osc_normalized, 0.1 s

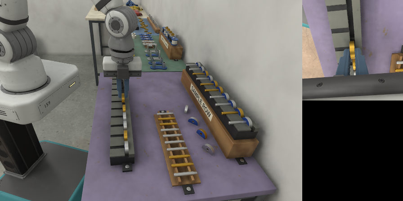R 456 -7 68, -1 0 -100, 92 39 -1, 9. Camera 653 -493 404, -17 81 -57, 97 25 7

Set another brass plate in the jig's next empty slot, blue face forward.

[-0.004, 0.010, -0.014, 0.000, 0.000, 0.000, 1.00]
